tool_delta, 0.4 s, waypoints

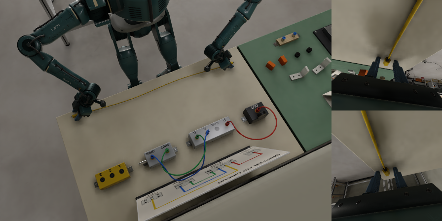R -450 1249 484, -56 80 -21, 35 0 -94, 36. L 326 1251 775, 57 80 21, -36 0 93, 36. Base. Camera 1267, -1 93 37, 100 1 0

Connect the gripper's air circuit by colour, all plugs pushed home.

R501500502500501501464 L501500502501501499464 B501500500
